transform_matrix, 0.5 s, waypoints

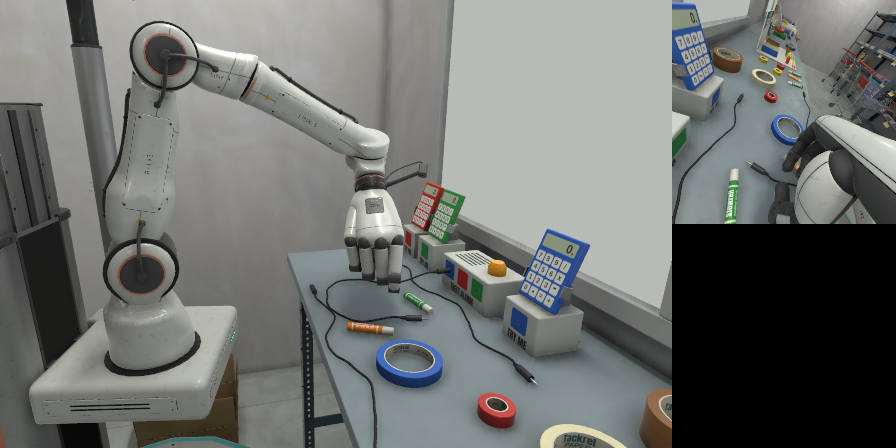R 523 27 59, 13 0 -99, -10 -99 -1, 7, tips 24 47 154, 25 87 156, 9 62 105, -14 56 93, -30 56 84. Base. Camera 381 -712 401, 4 96 -27, 100 -4 0
matrix: 0.987 -0.100 0.127 0.523 -0.101 -0.995 -0.003 0.027 0.126 -0.010 -0.992 0.059; gripper: 0.007; thumb: 0.024 0.047 0.154; index: 0.025 0.087 0.156; middle: 0.009 0.062 0.105; ring: -0.014 0.056 0.093; little: -0.030 0.056 0.084
base: 0.000 0.000 0.000

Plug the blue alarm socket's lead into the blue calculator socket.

matrix: 0.985 -0.134 0.111 0.504 -0.133 -0.991 -0.016 0.010 0.112 0.001 -0.994 0.055; thumb: 0.024 0.046 0.155; ring: -0.014 0.057 0.093
